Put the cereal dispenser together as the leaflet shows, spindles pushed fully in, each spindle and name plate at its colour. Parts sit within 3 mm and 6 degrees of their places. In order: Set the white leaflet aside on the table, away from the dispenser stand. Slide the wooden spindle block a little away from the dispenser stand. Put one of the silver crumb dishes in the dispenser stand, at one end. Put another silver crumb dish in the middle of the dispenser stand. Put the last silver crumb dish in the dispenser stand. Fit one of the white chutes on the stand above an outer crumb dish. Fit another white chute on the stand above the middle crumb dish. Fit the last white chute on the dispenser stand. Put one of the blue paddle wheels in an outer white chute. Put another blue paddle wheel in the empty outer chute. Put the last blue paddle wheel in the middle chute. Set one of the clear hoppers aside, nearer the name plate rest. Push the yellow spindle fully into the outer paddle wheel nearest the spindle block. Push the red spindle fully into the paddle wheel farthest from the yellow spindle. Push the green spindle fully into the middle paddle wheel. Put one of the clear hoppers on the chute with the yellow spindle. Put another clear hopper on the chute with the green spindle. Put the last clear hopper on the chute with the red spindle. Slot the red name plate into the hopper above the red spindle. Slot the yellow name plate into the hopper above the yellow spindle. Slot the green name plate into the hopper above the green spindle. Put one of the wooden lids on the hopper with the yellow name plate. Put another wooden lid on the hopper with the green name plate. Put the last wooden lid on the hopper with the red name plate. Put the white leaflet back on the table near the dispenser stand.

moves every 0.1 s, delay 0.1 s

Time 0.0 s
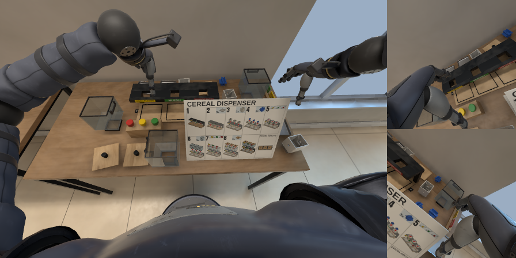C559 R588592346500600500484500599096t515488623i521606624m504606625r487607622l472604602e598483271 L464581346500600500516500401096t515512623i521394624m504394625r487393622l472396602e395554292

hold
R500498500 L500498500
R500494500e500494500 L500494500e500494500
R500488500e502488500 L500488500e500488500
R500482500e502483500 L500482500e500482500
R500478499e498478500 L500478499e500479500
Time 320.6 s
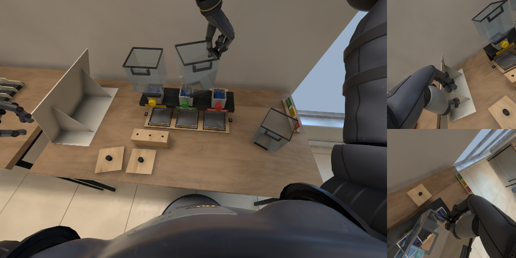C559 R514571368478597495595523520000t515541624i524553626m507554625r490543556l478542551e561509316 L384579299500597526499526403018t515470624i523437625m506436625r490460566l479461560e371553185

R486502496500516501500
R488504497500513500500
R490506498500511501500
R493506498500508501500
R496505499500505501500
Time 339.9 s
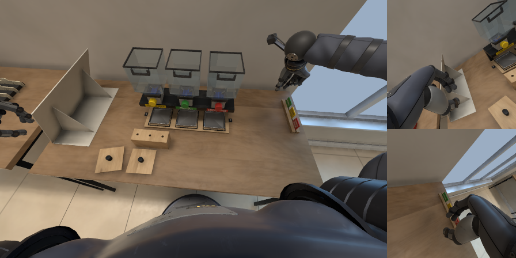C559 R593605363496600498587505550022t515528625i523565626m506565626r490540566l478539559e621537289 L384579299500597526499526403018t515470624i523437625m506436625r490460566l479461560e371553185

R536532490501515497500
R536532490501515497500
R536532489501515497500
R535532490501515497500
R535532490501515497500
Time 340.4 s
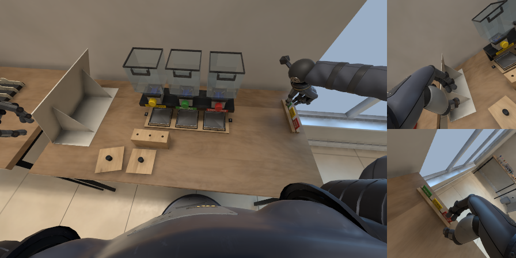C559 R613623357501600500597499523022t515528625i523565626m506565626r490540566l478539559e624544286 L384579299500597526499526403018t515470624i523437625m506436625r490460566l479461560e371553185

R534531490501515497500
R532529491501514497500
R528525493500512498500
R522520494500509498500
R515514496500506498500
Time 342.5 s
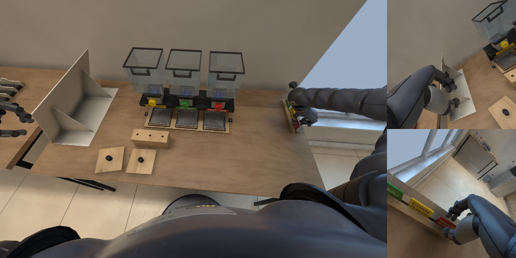C559 R634651352507600500599493492022t515528625i523565626m506565626r490540566l478539559e620555292 L384579299500597526499526403018t515470624i523437625m506436625r490460566l479461560e371553185

hold
Rt500505500i500494500m500495500
Rt500506500m500494500
Rt500506500i500493500m500494500
Rt500505500i500493500m500494500
Rt500505500i500493500m500494500
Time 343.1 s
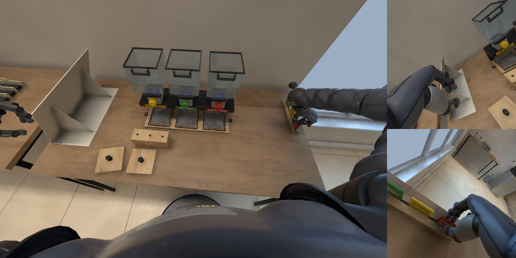C559 R634651352507600500599493492011t515534625i523560626m506560626r490540566l478539559e620555292 L384579299500597526499526403018t515470624i523437625m506436625r490460566l479461560e371553185

Rt500505500i500493500m500494500
Rt500505499i500495499m500494499
Rt500507498i499494498m500496498
Rt502522490i497488494m499491494r500501498l501501498
Rt505535481i495482491m498485490r500500497
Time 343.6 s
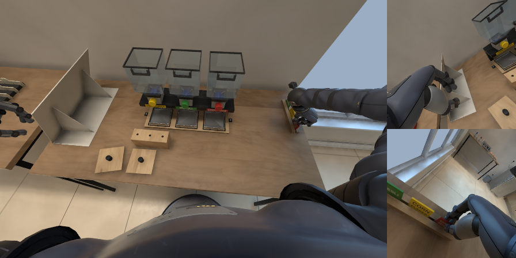C559 R634651352507600500599493492001t515537625i524553626m507553626r490540566l478539559e620555292 L384579299500597526499526403018t515470624i523437625m506436625r490460566l479461560e371553185

R500499500t506538478i495480490m498483489l501501497
R500495500r500500497
R500490500i494480490r500500497l500500498
R499482500t506536480l500500498
R497475500500499500500i495479489r500500497l500500498
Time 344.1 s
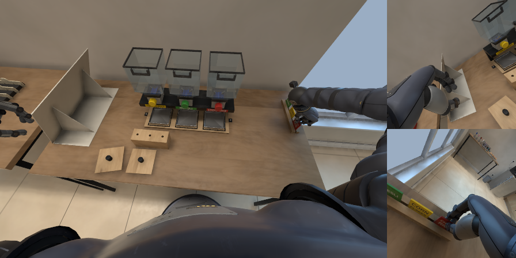C559 R635648352507600500599493492000t515540623i523553626m506553625r490540562l479540555e621554290 L384579299500597526499526403018t515470624i523437625m506436625r490460566l479461560e371553185

R489469500500495500500
R480464499500491500500r500500497l500501498
R472463498500488500500
R467464498500487500500
R465465498500486500500i494480490r499501498l500501498e505489491 Le500500499
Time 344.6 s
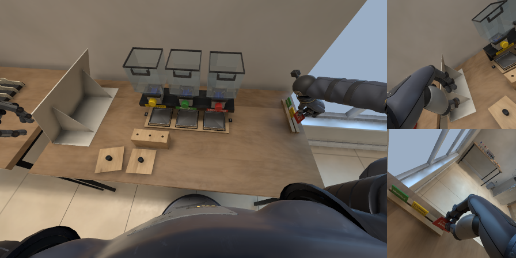C559 R626632351507600501600493504000t515540624i524552625m506553625r491540558l479541553e626549284 L384579299500597526499526403018t515470624i523437625m506436625r490460566l479461560e370553185

R465465499499485500500
R465465499499485500500
R465465498500486501500r500502499
R465465498500486501500
R465465498500485500500
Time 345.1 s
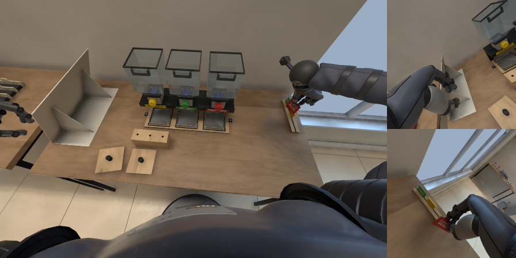C559 R607612350506600503595493531000t515540624i524552626m506553625r490541556l478542551e628544280 L384579299500597526499526403018t515470624i523437625m506436625r490460566l479461560e371553185

R465465499500485500500
R465465499499486500500
R465465498499486500500e494485508
R465465498500485500500
R465464499500485500500i494479489m499483490
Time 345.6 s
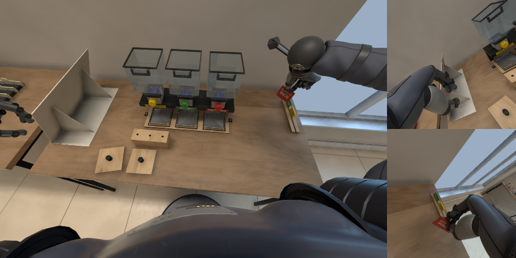C559 R587592349506600504583493556000t515540624i524552626m506553625r490543556l478542551e626539282 L384579299500597526499526403018t515470624i523437625m506436625r490460566l479461560e370553185

R466464499500486501500
R466465499500486501500
R465465498500485500500
R465465498500485500500
R465465498500485500500
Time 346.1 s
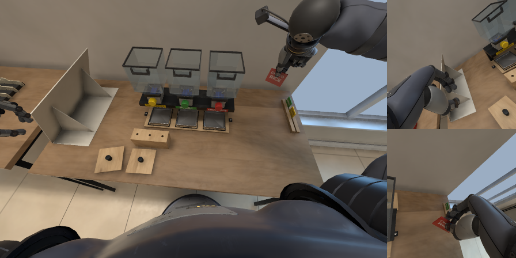C559 R566570348504600506561493579000t515540624i525552626m505553625r490543556l478542551e620529289 L384578299500597526499526403018t515470624i523437625m506436625r490460566l479461560e370553185

R464467498499485500500e485479512
R462471499500485500500e484479512
R461482499500484501500e484484512
R460493498500483501500
R461499498500483500500
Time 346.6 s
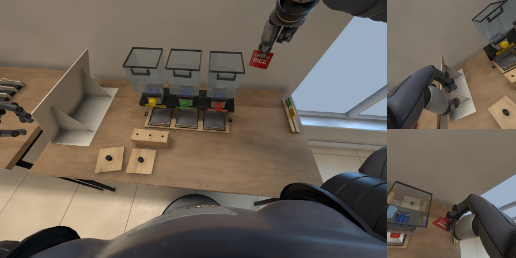C559 R547557348503600506538493592000t515540624i525552626m505553625r490543556l478542551e613521295 L384579299500597526499526403018t515470624i523437625m506436625r490460566l479461560e371553185

R463503499500484500500
R469507500500487501500
R476510501500490501500i493478489
R485512502500493500500
R492510503500496500500e496500503
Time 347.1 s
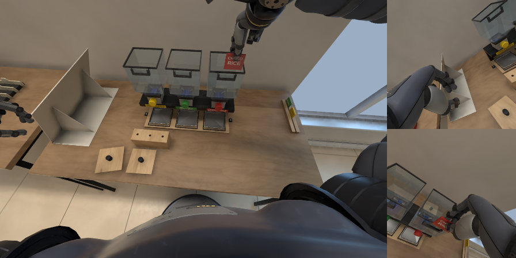C559 R528560347501600507511493599000t515540624i524552626m505553625r490543556l478542551e604520303 L384579299500597526499526403018t515470624i523437625m506436625r490460566l479461560e371553185

R497506502
hold
hold
Ri494478488l502497503
hold
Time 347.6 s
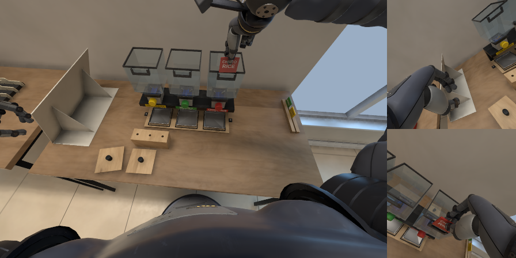C559 R526562348501600507509493599000t515540624i524552626m505553625r490543556l478542551e604519303 L384579299500597526499526403018t515470624i523437625m506436625r490460566l479461560e371553185

hold
Rl501499502
hold
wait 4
R501502498505501497500
R501503496508501493500
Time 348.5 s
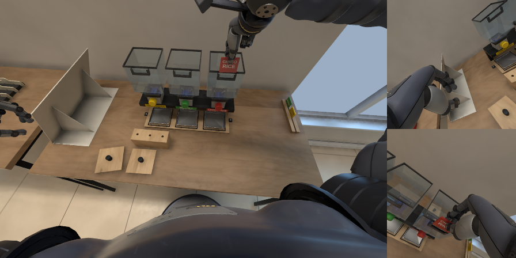C559 R527562348501600508509492599000t514540624i523552626m505553625r490543556l480538554e604519303 L384579299500597526499526403018t515470624i523437625m506436625r490460566l479461560e371553185

R500504496507501493500
R499505499504501495500
R499504503501500497500
R499503505
R497503504499500500500
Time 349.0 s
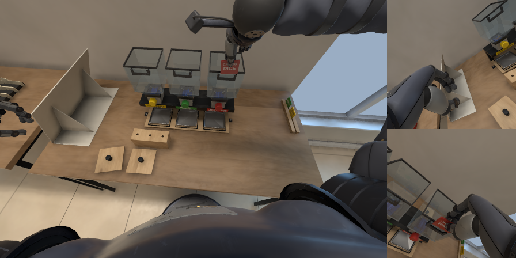C559 R527564348511598516509483598000t514540624i523552626m505553625r490543556l480538554e600518305 L384579299500597526499526403018t515470624i523437625m506436625r490460566l479461560e371553185

R495502503498500501500
R497501502498500504500
R501502501498500507500
R505502500499500508500
R506503500499500507500
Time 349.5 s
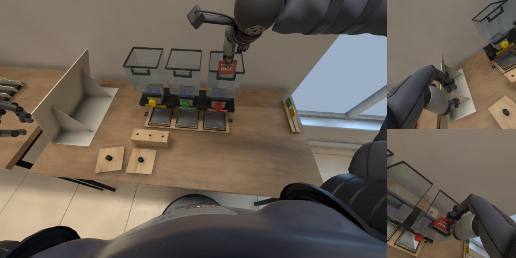C559 R526565349504599513510487599000t514540624i523552626m505553625r490543556l480538554e601520305 L384579299500597526499526403018t515470624i523437625m506436625r490460566l479461560e371553185

R504505500498499505500
R501506500498499502500
R500507500499500500500
R499507500
R499505500
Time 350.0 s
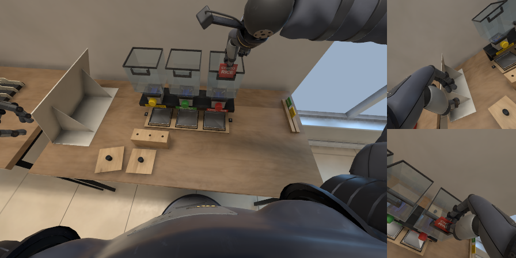C559 R527569349498599510510490599000t514540624i523552626m505553625r490543556l480538554e605523303 L384579299500597526499526403018t515470624i523437625m506436625r490460566l479461560e371553185

hold
hold
Rt505528487i496483492m500487493l500499500
Rt501510497i499494498m500495498l499500500
Rt500499500i499501500m499501500l500501500
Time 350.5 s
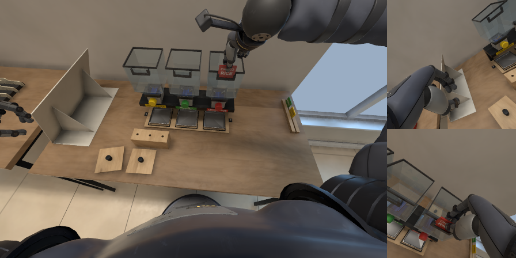C559 R527569349498599511510490599000t515539624i526552626m507553625r490543556l479538554e605524304 L384579299500597526499526403018t515470624i523437625m506436625r490460566l479461560e371553185

Rt499499500i498503500m499502500l501501500
Rt500498500i499503500m499503500l501500500
Rt500497500i500504500m500504500
Rt500494500i499508500m500507500r500498504l500500502
Rt500495500i500506500m501505500r500499504l500500502
